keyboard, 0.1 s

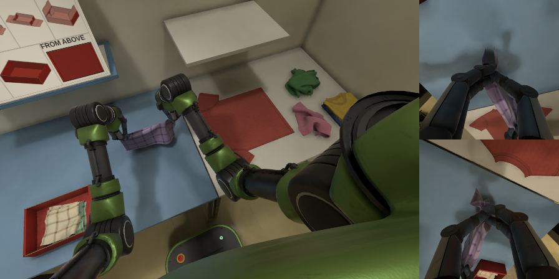R -158 688 504, 1 100 0, 78 -1 -63, 0, tips 0 -11 144, 12 0 145, -12 0 145. L -343 689 419, 0 100 0, 4 0 100, 0, tips 0 11 143, 12 1 145, -12 2 144. Base. Camera 842, 0 86 50, 100 0 0

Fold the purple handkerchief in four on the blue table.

-
